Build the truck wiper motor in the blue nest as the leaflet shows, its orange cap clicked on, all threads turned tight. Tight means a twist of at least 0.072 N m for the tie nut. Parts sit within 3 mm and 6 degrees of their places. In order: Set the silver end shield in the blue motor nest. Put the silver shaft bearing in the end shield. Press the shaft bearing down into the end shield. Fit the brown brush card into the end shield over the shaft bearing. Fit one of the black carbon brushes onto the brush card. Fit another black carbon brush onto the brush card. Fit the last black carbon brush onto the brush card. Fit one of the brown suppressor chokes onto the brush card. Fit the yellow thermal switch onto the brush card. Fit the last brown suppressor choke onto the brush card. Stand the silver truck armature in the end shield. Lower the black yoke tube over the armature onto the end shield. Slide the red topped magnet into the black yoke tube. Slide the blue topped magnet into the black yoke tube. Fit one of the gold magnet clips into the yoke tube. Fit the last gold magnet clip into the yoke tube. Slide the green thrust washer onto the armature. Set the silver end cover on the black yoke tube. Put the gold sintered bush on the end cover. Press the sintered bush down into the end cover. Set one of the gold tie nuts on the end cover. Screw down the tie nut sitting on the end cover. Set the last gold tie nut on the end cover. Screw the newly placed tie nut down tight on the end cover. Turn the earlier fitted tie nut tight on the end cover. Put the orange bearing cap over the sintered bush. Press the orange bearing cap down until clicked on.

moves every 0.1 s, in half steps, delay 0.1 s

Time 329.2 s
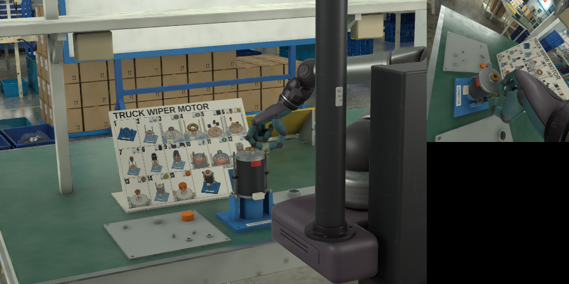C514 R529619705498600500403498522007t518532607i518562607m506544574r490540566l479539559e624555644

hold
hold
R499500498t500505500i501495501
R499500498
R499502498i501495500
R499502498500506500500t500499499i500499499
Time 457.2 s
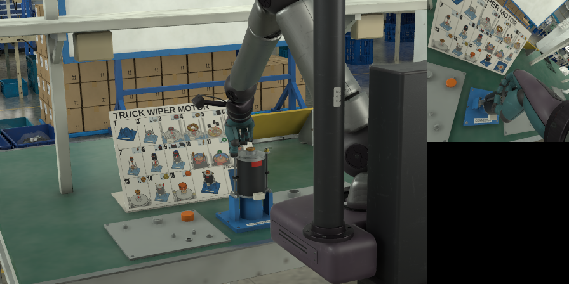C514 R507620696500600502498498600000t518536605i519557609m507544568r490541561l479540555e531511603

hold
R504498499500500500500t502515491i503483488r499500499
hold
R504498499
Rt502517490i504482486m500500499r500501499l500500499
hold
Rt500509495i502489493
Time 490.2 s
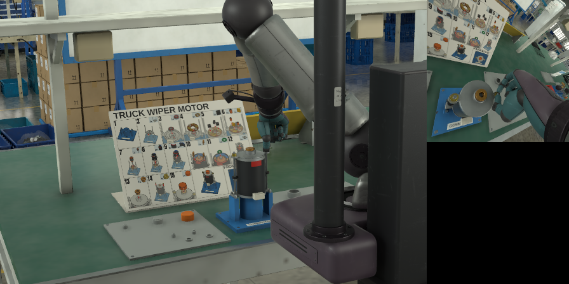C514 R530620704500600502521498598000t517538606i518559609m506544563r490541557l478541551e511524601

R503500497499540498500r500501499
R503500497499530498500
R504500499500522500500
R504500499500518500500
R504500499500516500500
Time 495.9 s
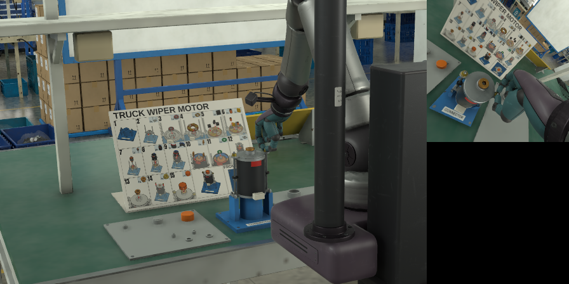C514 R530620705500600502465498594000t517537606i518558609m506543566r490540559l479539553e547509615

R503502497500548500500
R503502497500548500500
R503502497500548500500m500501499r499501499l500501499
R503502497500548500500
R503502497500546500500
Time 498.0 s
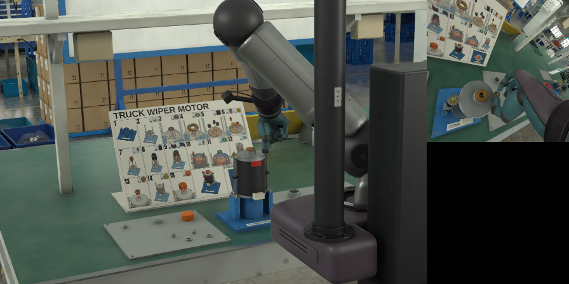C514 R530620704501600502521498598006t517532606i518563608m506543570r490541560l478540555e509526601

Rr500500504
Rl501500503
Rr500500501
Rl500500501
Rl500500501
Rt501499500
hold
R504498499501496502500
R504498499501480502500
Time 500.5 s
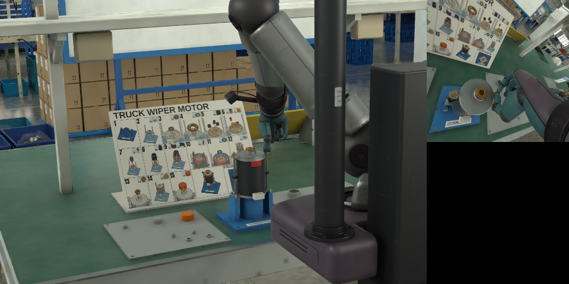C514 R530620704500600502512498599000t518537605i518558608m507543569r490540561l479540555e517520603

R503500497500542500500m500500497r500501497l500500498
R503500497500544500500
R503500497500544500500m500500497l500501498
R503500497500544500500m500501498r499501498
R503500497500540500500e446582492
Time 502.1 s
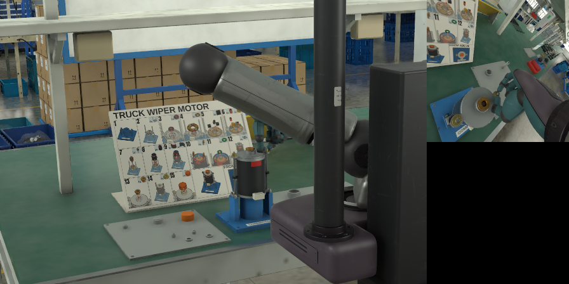C514 R530620704501600501555498583005t517533606i518562608m507545562r490542556l478542551e492547596

Rm500498507r500499503
Rm500498507r500498507l501498506
R502496499m500500506r500500504l501499503
Rm500500505r500500503
R502496499r500500502l500500502
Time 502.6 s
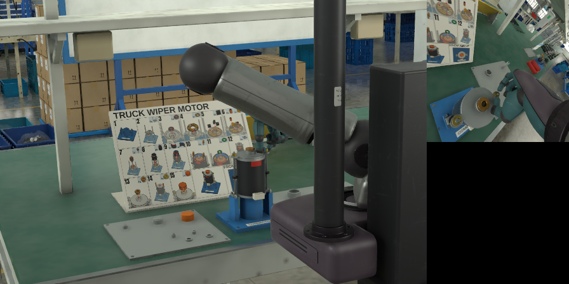C514 R530620704501600502555498583007t517531607i518563608m507543571r490541562l479539556e492547596

Rl500499502
Rr500500502l500500502
Rr500500502l500500502
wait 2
Rt501497500i500503500
hold
Rt500498500
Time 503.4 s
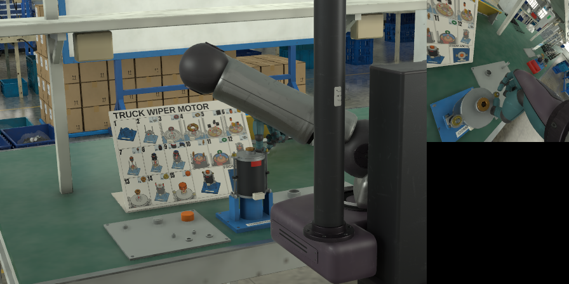C514 R530619704501600502555498583009t517529607i518565608m507543574r490541566l478539560e492547596

hold
R504498499
R504494499
R502486499t499492500i499507499
R498472499t498488500i498511499
R485462498500498500500
R454464498500492500500t500495500i499505500
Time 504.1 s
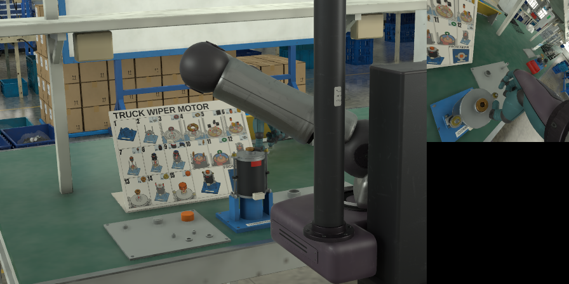C514 R530617704501600502555498583021t516521607i517572608m507543574r490541566l478539560e492546596

R423476498500488500500
R398500496500486500500e484526471
R385518496500484500500e479538475
R381536495500482500500e478544479
R383548496500482500500e479544485
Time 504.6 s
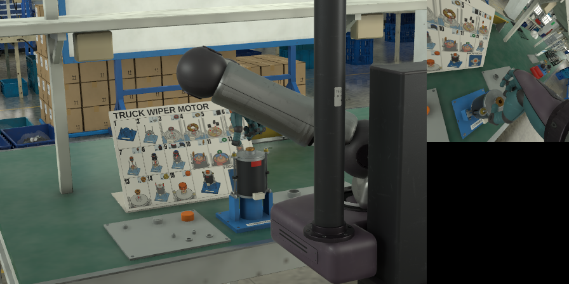C514 R512614703501600502548498588029t516516607i516577608m507543574r490541566l478539560e490549590

R389560497501484502500e479548491
R396572497501484502500e481550497
R406582496501486502500e480558501
R416592496500488500500e481562505
R435602497500490500500e482568509
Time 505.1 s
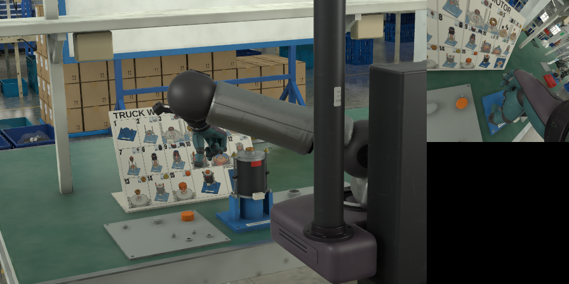C514 R487628703501600502536498593029t516516607i516577608m507543574r490541566l478539560e486560588

R451608496501492502500e485566512
R475602498e488562509
R489586499501498502500
R499566498
R501544498
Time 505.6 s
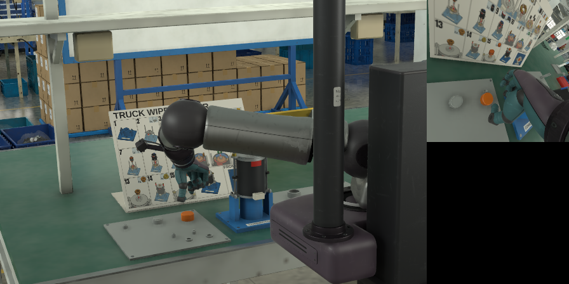C514 R477651702501600502532498595029t516516607i516577608m507543574r490541566l478539560e482574590

R502522499
R502508499
hold
hold
hold
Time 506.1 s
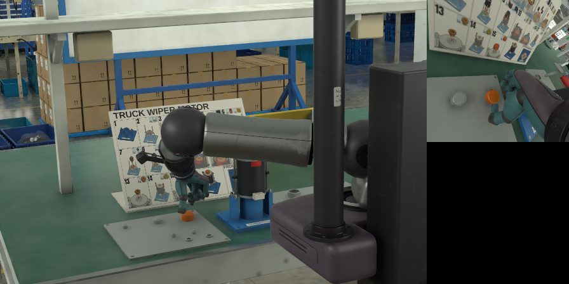C514 R476657702501600502531498595029t516516607i516577608m507543574r490541566l478539560e482577591

R504504499500512500500
R504510499500524500500
R501518498500528500500
R501518498500524500500
R502522499500514500500
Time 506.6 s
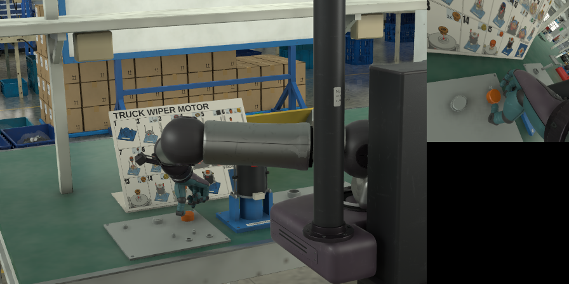C514 R476660702501600502543498590029t516516607i516577608m507543574r490541566l478539560e482582591

R504522499
R502516499
hold
hold
Rt501505500i501494500
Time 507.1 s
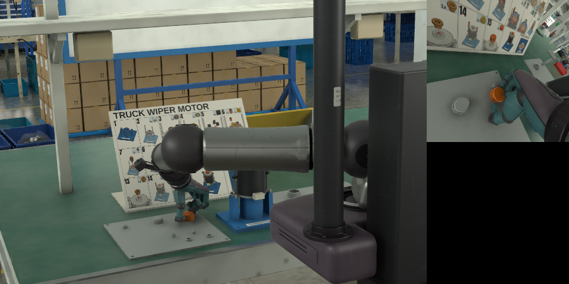C514 R476663702501600502547498588029t516516607i516577608m507543574r490541566l478539560e481586592

Rt500507500i500498500
Rt500504499i501497499m500500499r500500499l501500499
Rt501508499i501495500m500501500r500499501l501500500
Rt501506500
Rt500501501i500496501r500500501
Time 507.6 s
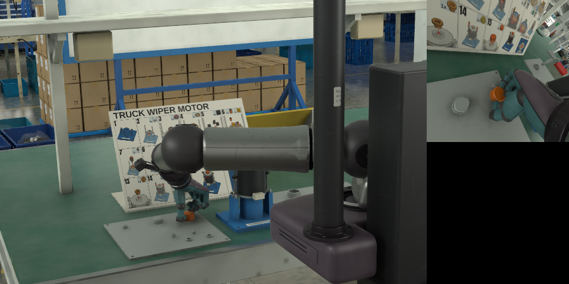C514 R476663702501600502547498588018t517524606i517571607m507544574r490540566l479539559e481586592

Rt500496499i500499499
Rt500500498i501496498m500500498r500500498l500500498
Rt500505497i501494497m500500497r500500497
Rm500500497l501500497
Rt501508498i501493498m500500497r500500497
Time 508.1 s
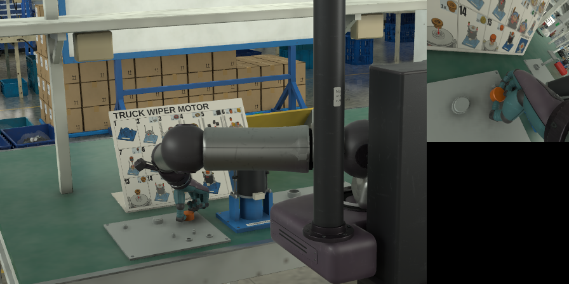C514 R476663702501600502547498588018t517523606i517569607m507544571r490540564l479539558e481586592

Rm500500497r500500497l501500497
Rm500500497r500500497
R502492499i501492498m500500497r500500497l500500498
R502484499m500500497r499500497l500500498
R502472499
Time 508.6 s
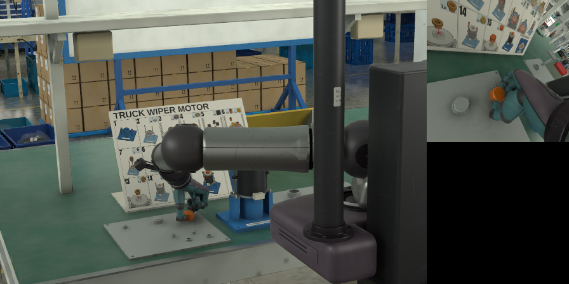C514 R476663702501600502547498588018t517524606i517569607m507544567r491540560l479539554e481586592

R502466499m500500497r500501498l500501498e500486494
R502464499e500488494
R501470498
R501480498m500501499r499501499l500501499
hold
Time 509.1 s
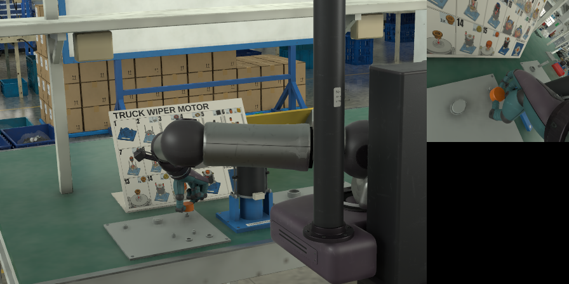C514 R476656702501600502547498588018t517524606i517569607m507544563r491541557l479540552e481583591

hold
Rr500502499l500501500
hold
R504494499
R506474498
R510448499500498500500
R520416499500490500500
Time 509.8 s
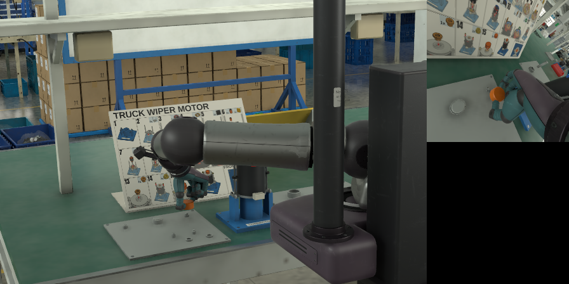C514 R477655702501600502547498588018t517524606i517569607m507545563r490543556l478542551e482582591

R534394497500480500500e512414484
R551382497501470502500e522390482
R565384495501464502500
R579390495501456502500
R587396493500450500500
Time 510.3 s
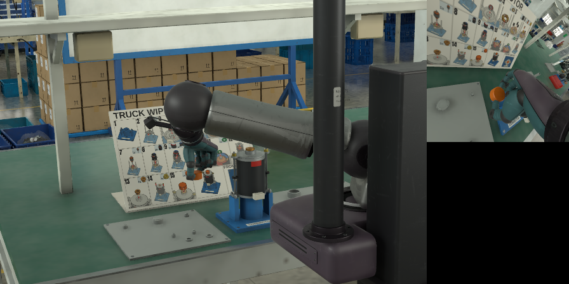C514 R484632702500600502532498595018t517524606i517569607m507545563r490543556l478542551e485561588

R597404492500444500500
R604414493500440500500
R606430494500440500500e668338548
R602446493500442500500e673370549
R585470494501450502500e649412545
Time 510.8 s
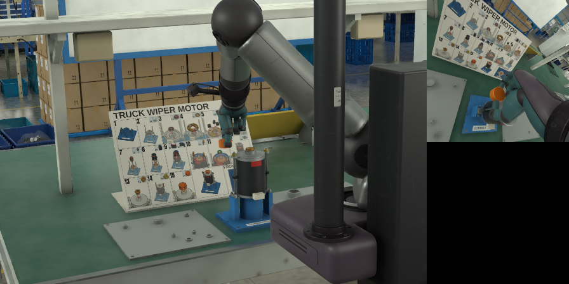C514 R506612701499600501490499600018t517524606i517569607m507545563r490543556l478542551e512521594

R565492495501460502500e614446540
R541512497502474499500e567474534
R520522497e530490527
R508520498500496500500e509498516
R503512497
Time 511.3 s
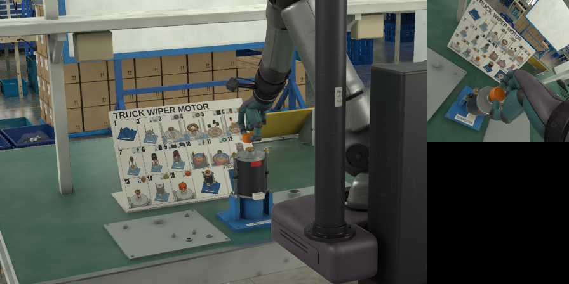C514 R519611700498600501463498593018t517524606i517569607m507545563r490543556l478542551e535509603

hold
hold
hold
R502500499
R504504501
R504508501
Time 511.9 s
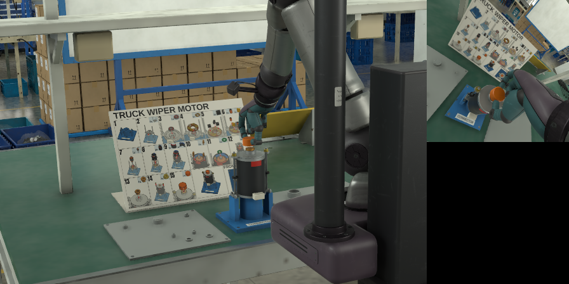C514 R519613700498600501463498593018t517524606i517569607m507545563r490543556l478542551e536509604

R506510498501500502500
R503510497
R504510499
R504512499
R502512499
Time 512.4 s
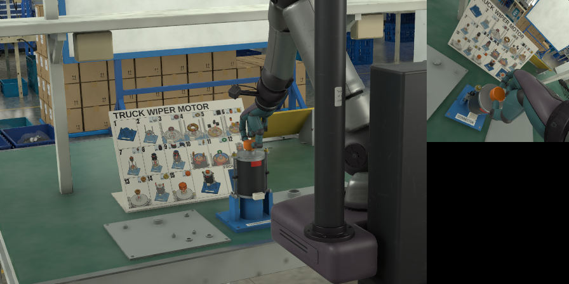C514 R519615700497600501463498593018t517524606i517569607m507545563r490543556l478542551e536509606

R504512499
R501512498
R501512498
hold
hold
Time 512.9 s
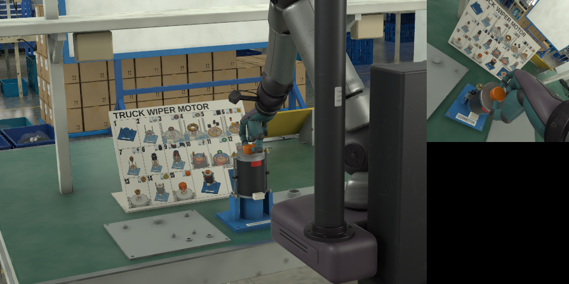C514 R519618700497600501463498593018t517524606i517569607m507545563r490543556l478542551e537510608

hold
hold
Rt500503499i501496499
Rt500499500i500499500
Rt500498500i500502500
Rt499495501i499504500
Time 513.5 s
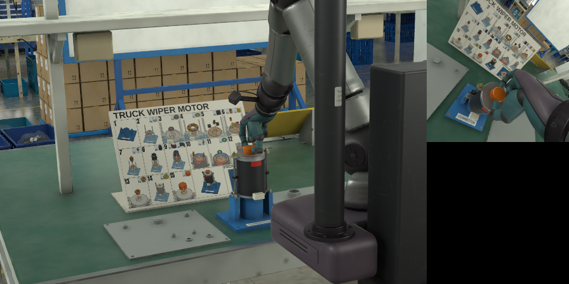C514 R519618700497600501463498593019t517523607i517570608m507545563r490543556l478542551e537510608

Rt500496500
Ri500503500m500500501
Rm500499505r500499502l500500503
Ri500501500m500498507r500498506l501498505
R504494499t499500500m500499507r500499504l500499503
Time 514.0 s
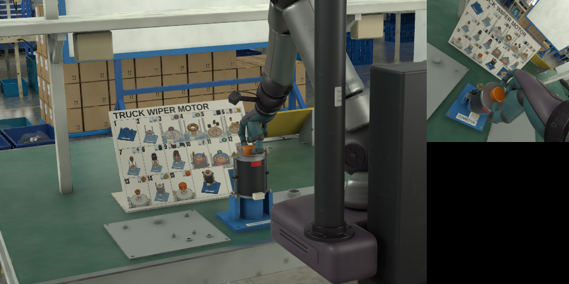C514 R519618700497600501463498593025t517519607i517574608m507544566r490542557l478542553e537510608

R504484499m500500506r500497504l501498504
R504478499502500499500r500498504l501499504
R502478499501500496500l501499503
R504484499m500500501l500500502
Rr500501501
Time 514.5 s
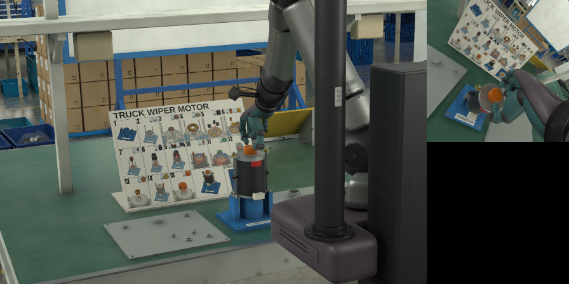C514 R519615700499600502463498593025t516519607i517574608m507544573r490539564l479539559e537509606

Rr500501501
Rr500501501
Rt501505500i500495500
R502498499
Ri501495500
Rt500501500i500495500
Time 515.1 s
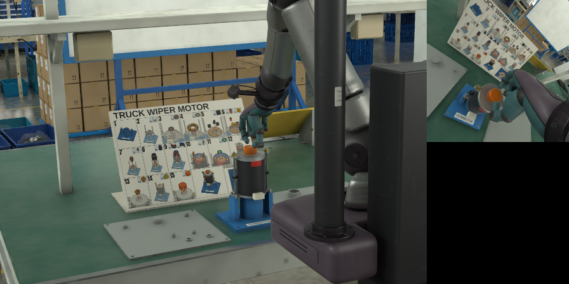C514 R519614700499600502463498593020t517523607i517571608m507544574r490540566l479539560e536509605

Rt500502500i500495500
Rt500502500i500495500
Rt501504500i501495500
Rt501504500i501495500
Rt501504500i501495500
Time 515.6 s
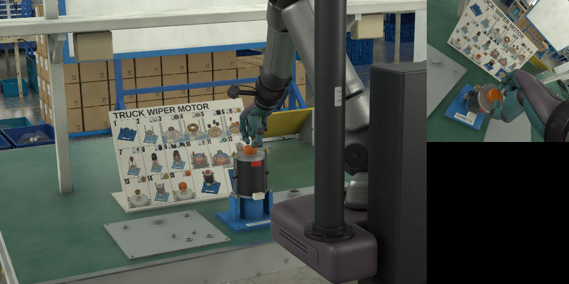C514 R519614700499600502463498593012t517526607i518563608m507544574r490540566l479539560e536509605

Rt500504500i500495500
Rt500504500
Rt500504500i500498500
Rt500504500
Rt500504500
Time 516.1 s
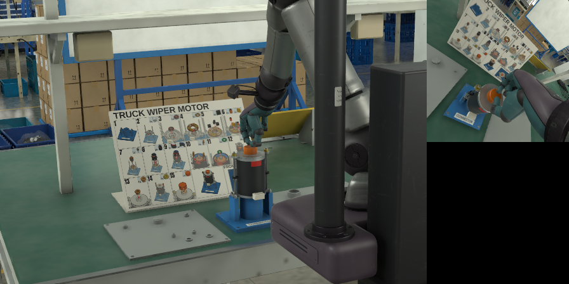C514 R519614700499600502463498593002t518533607i518557608m507544574r490540566l479539560e536509605

Rt500502500
Rt500504497i501494497m500500499r500500499l500500499
R504502499t500502500i500499500m500500501r500500501l501500500
R504508499t500505497i501495497m500500499r500500499l501500499
R503512497t500499501i500503501m500500501r500500501l500500501
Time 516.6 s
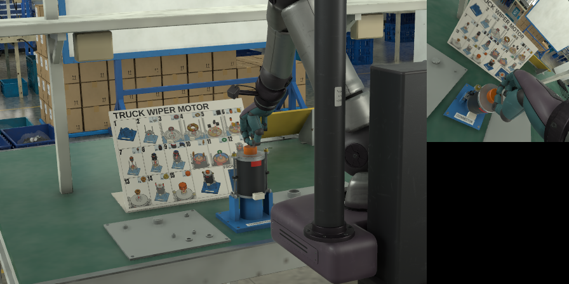C514 R519614700499600502463498593000t518538605i519553607m507543573r490540565l479539559e536509605

R501514498
R501516496i499504502
R503520495i499504503
R503526495
R502530493t500497503i499504504
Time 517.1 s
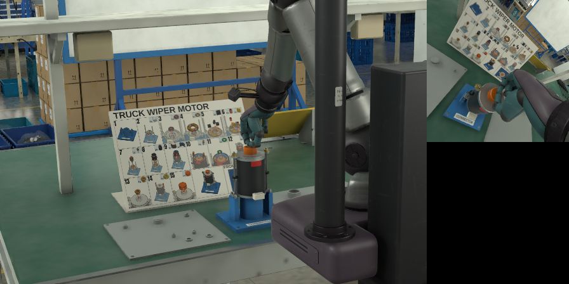C514 R520616700499600502464497593000t518540604i519554605m507543574r490540566l478539560e536509607

R502532493t500499502i499501502m500500499r500500499l501500499
Rt501504499i500496500m500500497r500500497l501500497
Rt502510496i502491497
Rt503515492i503486493m500500497r500500497l500500497
Rt502514493m500500497r500500497
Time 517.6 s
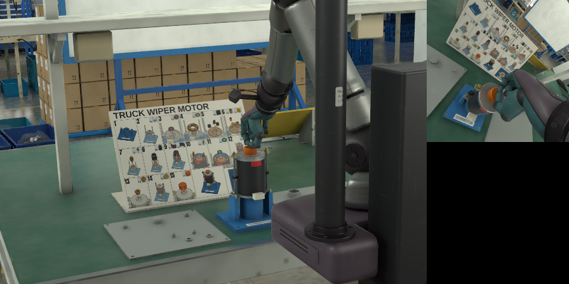C514 R520617701498600503464496593000t518542602i521553603m507544572r490540564l479539558e537509608

Ri500488496m500500497r500500497l501500498
R503526495t503514494m500500497r500500497l501501498
R503520497i502487495m500500497r500500497l501501498
R504508499l500500498
R504498499t503512495i502489496
